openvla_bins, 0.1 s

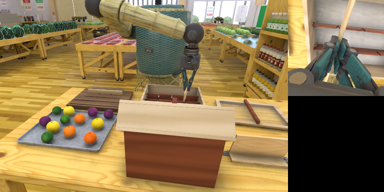R 205 -48 836, 0 91 42, -94 -14 30, 4. Base. Camera 423, 0 -91 -42

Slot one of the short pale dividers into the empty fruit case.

128 133 130 128 118 123 0 128 128 128
